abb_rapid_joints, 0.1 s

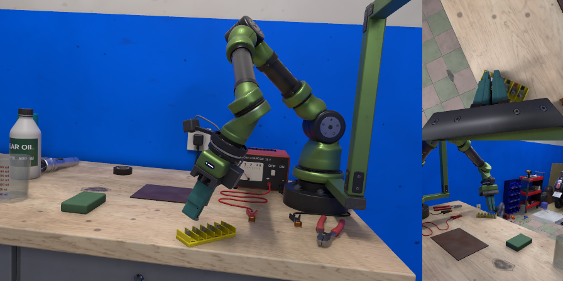R joints -12 46 62 113 -99 80 -75, 284 310 956, 41 -11 -91, -25 -97 0, 7. Camera 192 920 1157, 11 -99 -11, -99 -12 7
MoveAbsJ [-12.0,46.1,61.7,113.1,-98.6,79.7,-75.3], vmax, fine, tool0;
g_MoveTo 7.4;

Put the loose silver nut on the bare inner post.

MoveAbsJ [-13.3,46.8,61.3,112.5,-99.2,79.2,-75.5], vmax, fine, tool0;
g_MoveTo 5.0;
